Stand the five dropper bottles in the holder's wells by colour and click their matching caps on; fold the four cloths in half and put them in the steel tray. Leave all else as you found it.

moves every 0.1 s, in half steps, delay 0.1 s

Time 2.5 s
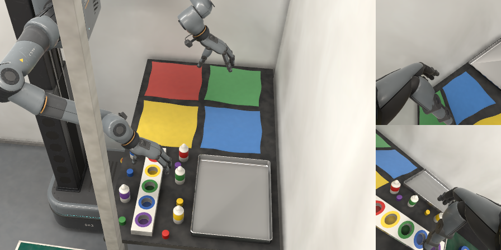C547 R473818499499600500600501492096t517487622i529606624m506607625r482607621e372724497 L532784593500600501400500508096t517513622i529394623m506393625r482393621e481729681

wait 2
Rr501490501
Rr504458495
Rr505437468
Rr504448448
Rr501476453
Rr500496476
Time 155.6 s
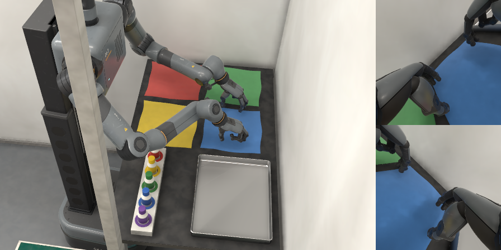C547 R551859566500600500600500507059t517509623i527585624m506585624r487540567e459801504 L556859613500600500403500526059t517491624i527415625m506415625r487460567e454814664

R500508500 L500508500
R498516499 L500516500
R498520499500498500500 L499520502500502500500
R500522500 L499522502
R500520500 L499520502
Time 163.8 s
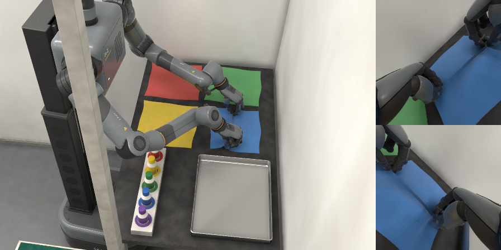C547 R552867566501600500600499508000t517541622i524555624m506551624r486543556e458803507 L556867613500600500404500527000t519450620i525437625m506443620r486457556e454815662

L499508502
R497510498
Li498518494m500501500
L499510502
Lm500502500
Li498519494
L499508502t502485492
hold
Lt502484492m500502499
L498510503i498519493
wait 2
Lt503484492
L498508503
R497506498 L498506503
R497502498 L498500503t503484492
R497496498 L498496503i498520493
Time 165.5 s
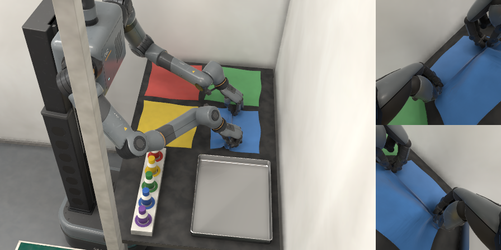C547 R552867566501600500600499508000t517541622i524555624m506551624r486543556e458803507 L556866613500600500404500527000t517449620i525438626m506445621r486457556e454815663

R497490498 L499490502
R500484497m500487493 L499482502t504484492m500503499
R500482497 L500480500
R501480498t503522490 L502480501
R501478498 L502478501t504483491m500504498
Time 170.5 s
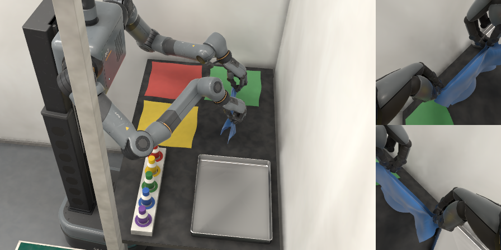C547 R551830566500600500600500508000t517541622i524555624m506551624r486543556e463795500 L556830613499600500404500527000t515449620i525440626m506443622r486457556e462811666

hold
hold
hold
hold
hold
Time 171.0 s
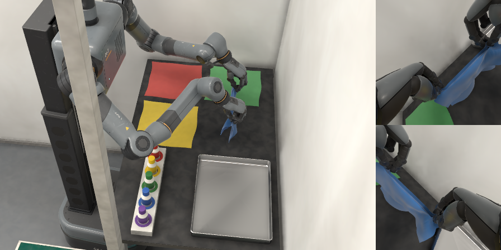C547 R551830566500600500600500508000t517541622i524555624m506551624r486543556e463795500 L556830613499600500404500527000t515449620i525440626m506443622r486457556e462811666

hold
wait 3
R499498492 L498498493
R497496482 L495496483
R494496472 L494496472
R493496464 L493496464
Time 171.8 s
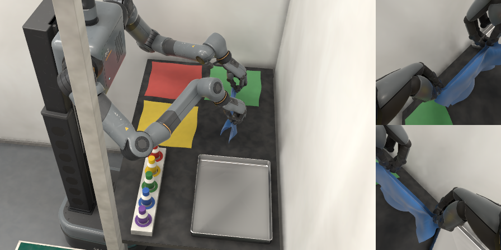C547 R551830563500600500600500508000t517541622i524555624m506551624r486543556e462795498 L555829610500600500404500527000t515449620i525440626m506443622r486457556e462811664

R490494451 L492494453
R489494440e477490456 L489492443
R488492432 L487492433
R486492428 L486492428
R485492426 L485492426
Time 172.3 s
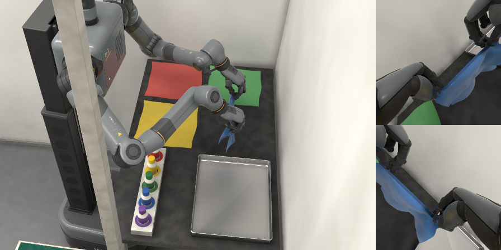C547 R548828548500600500600500508000t517541622i524555624m506551624r486543556e454793486 L552828595499600500404499527000t515449620i525440626m506443622r486457556e467813656

R485492426 L483494428
R481496428 L481494428
R476498427 L478496429
R473498428 L475498429
R472498429 L474500430
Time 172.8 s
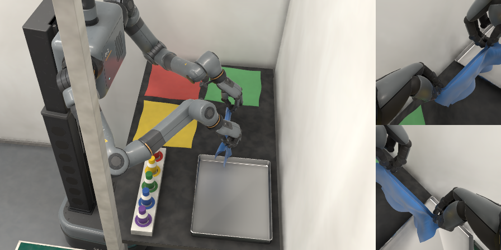C547 R542827528500600500600500508000t517541622i524555624m506551624r486543556e441790475 L547826574500600500404500527000t515449620i525440626m506443622r486457556e471813644

R474500430e454474461 L472500432e510498465
R475500429 L474500430e521490473
R475500429 L474500430e529484477
R472500429 L474500430e532480477
R472500429 L472500429e539476477
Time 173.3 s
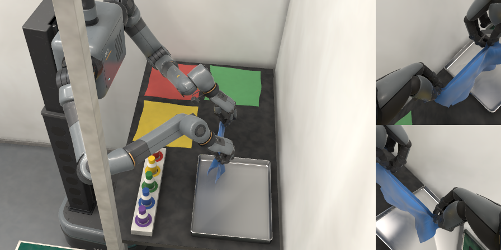C547 R535827508500600500600500508000t517541622i524555624m506551624r486543556e428783465 L539826555500600500404500527000t515449620i525440626m506443622r486457556e477810635

R474500430 L471500431e543470478
R474500430 L474500433e543466475
R474502433 L476502434e541464471
R476510443 L476512443e533468475
R481520454 L478520454e523476480
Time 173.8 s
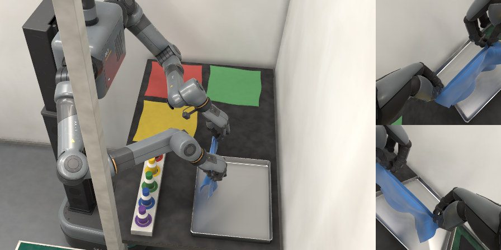C547 R527827489500600500600500508000t517541622i524555624m506551624r486543556e416774460 L532827536500600500404500527000t515449620i525440626m506443622r486457556e487801627

R484530472 L483530473e516484492
R489536488 L489538491e505496504
R493534499 L493536499
R494530501 L496530502
R496520499 L496522502
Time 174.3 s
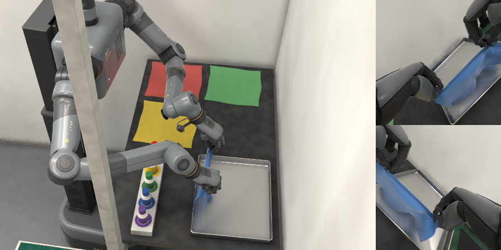C547 R524835484500600500600500508000t517541622i524555624m506551624r486543556e413775460 L528834531500600500404500527000t515449620i525440626m506443622r486457556e489800626

R497514500 L497514500
L499506502
R500502500 L499502502
hold
hold
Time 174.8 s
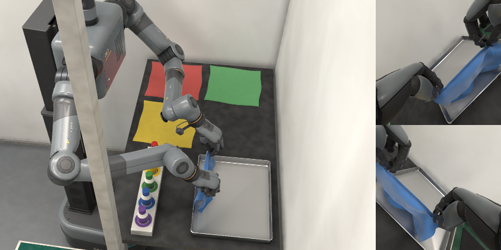C547 R523839484500600500600500508000t517541622i524555624m506551624r486543556e413777461 L528838531500600500404500527000t515449620i525440626m506443622r486457556e488801627

hold
hold
hold
hold
hold
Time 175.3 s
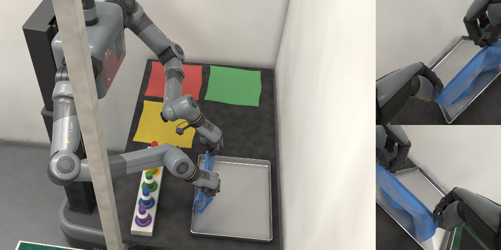C547 R523838484500600500600500508000t517541622i524555624m506551624r486543556e413777461 L528838531500600500404500527000t515449620i525440626m506443622r486457556e488801627

hold
hold
R506500499 L506500499
R511500499 L513500500
R518500499 L520500501
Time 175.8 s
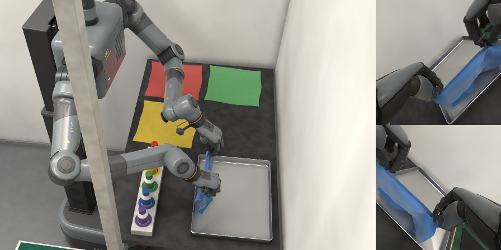C547 R524839484500600500600500508000t517541622i524555624m506551624r486543556e414777461 L529838531500600500404500527000t515449620i525440626m506443622r486457556e488800627

R524500499 L526500500
R531500499 L531500499
R535500497 L534502499
R538504497497498500500 L537506499
R538508497 L538508497
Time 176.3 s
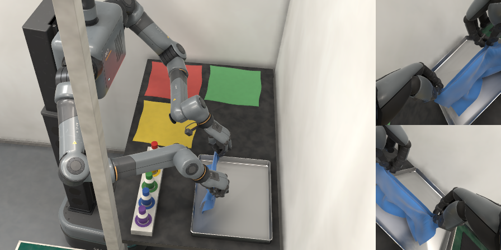C547 R532839484500600500600500508000t517541622i524555624m506551624r486543556e420780462 L537838530500600500404500527000t515449620i525440626m506443622r486457556e489799625

R537512499500500500500 L538512497
R535514497 L537514499
R534518496 L534518499
R531520497 L531522499e509488492
R530522498 L530524498
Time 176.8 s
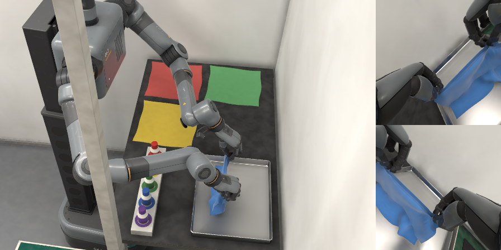C547 R543844483499600500600501509000t517541622i524555624m506551624r486543556e431784467 L547843530499600500404499527000t515449620i525440626m506443622r486457556e492795622

R527526498 L528526500
R525530497 L526530500
R524530499 L523532500
R521532499 L520534498500500500500
R520532498 L518534499
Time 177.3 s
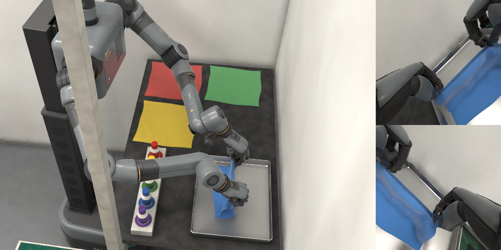C547 R550852482500600499600501509000t517541622i524555624m506551624r486543556e438788472 L554851529499600500404499527000t515449620i525440626m506443622r486457556e491794617

R515534497 L516534500
R511532499 L513534500
R508528499 L510530500
R507526501 L507526501
R506522499 L504522501
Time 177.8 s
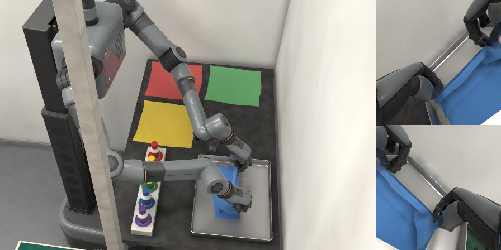C547 R553861482500600499600500509000t517541622i524555624m506551624r486543556e443791476 L558860529499600500404499527000t515449620i525440626m506443622r486457556e490794613

R503518500 L504518501
R504512498 L503514500
R503508500 L502510501
R500504500
hold
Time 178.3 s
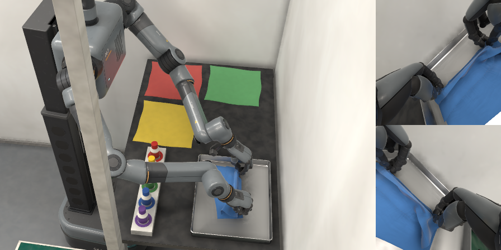C547 R554864482500600499600500509000t517541622i524555624m506551624r486543556e444792477 L559863529499600500404499527000t515449620i525440626m506443622r486457556e489794611

hold
R501502498 L502504501
R504506498 L503506500
R506506499501500498500 L503506500
R503506500 L503504500
hold
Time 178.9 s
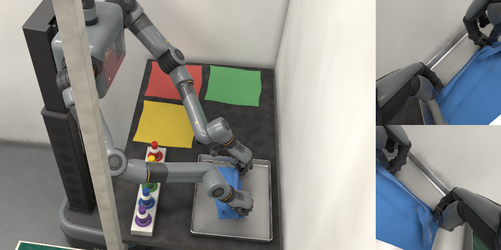C547 R555865482500600500600500509000t517541622i524555624m506551624r486543556e445792478 L559864529499600500404499527000t515449620i525440626m506443622r486457556e488794610

R500500500
hold
L502502501
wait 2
R503500500t502515494i499493497m500493496r500499502 L502500501t504491495i499513495m500501499r500500502
Rt500499499i500504500m500507499r500499505 L503500500t502509501i500501498m500493501r500501505
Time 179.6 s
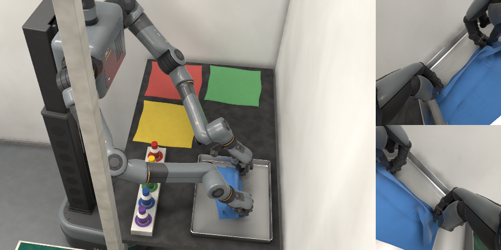C547 R555865482501600500600499509000t518541622i524555624m506551624r486543556e445792478 L559864529500600500404500527000t515449620i525440626m506443622r486457556e488794610

R504500501t499485502i501514501m500517501r500498509 L504500501t501520503i501491499m500487503r500503507
R506500499t499481502i501515501m500515500r500498508 L504500501t500527504i501488499m500486503r500502507
R504498501t499482502i501513501m500515501r500499505 L506498499t501524503m500491502r500501506
R502498501t500492500i501505500m500507500r500500503 L504498498t501517501
R503498500r500500501 L503500500t501511500i500499500
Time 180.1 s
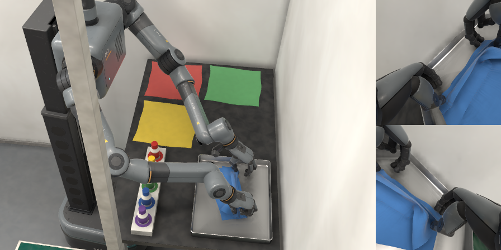C547 R556865482500600500600500509032t517522624i526571625m506570624r487540566e446792479 L561864529499600500404499527032t517477624i526429624m506429625r487460566e489793609

R504500501 L503500500
R504500501 L503500500
R504498501 L503500500t500501500
L503500500
Lt500498500
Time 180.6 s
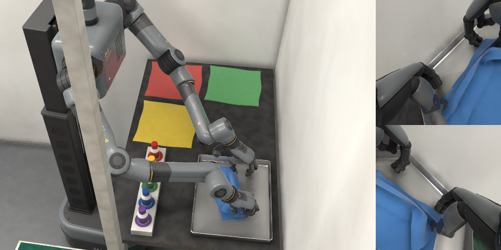C547 R557865482500600500600500509032t517522623i526571625m506571624r487540567e447792479 L562864529499600500404499527037t517483623i526429624m506429625r487460566e489792608

Lt500497500
Lt500496500
hold
R500498500499502502500 L500498500t500497501
R500492500 L500492500
R500486500500500500500 L499486502t499498500
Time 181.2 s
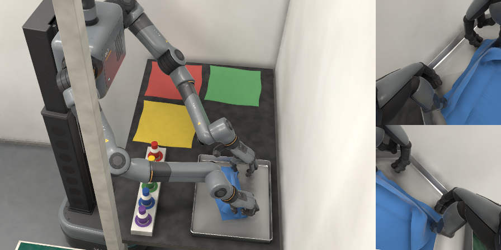C547 R557864482500600499600500508032t517522623i526571625m506571624r487540567e447792479 L562864528499600500404499527033t517479624i526429624m506429625r487460566e489792608

R498480499 L497480500t500499500
R496474502 L496474502
R493468502 L494468501
R490468500 L492468501
R486470502 L486468502e511500524
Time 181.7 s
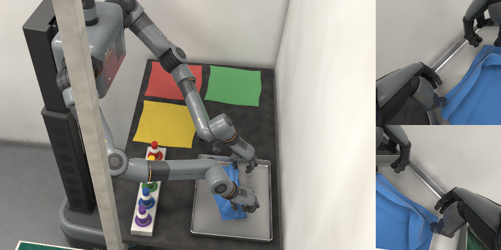C547 R556858482500600499600500508032t517522623i526571625m506571624r487540567e444790476 L561857528500600500404500527032t517477624i526429624m506429625r487460566e491793612

R483472502 L482470501e510500526
R483474502 L483474502e505502519
R484478500 L486478502499500502500e502502514
R486484502 L487482500
R490486500 L489486501
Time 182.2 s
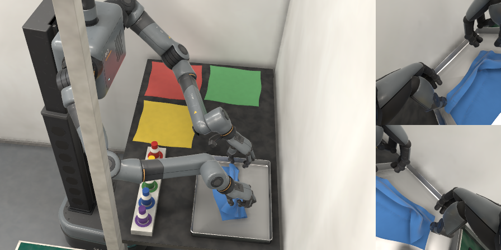C547 R552851482500600499600500508032t517522623i526571625m506571624r487540567e439788472 L556850529499600499404499527032t517477624i526429624m506429625r487460566e492793617

R493488502 L493490502
R494492501 L496494502
hold
hold
hold
